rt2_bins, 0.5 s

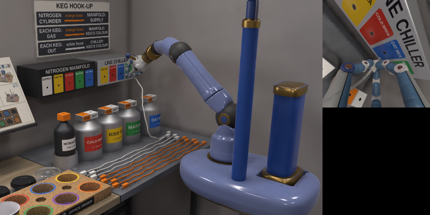R 769 -226 334, 79 -1 -62, 26 -90 35, 9, tips 0 -16 145, 6 3 142, -13 7 145. Base. Camera -568 1346 702, 56 -79 -26, -81 -58 2

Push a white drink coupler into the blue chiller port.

0 136 127 132 129 131 133 255 128 128 127 128 128 128 128 128 128 128 128 128
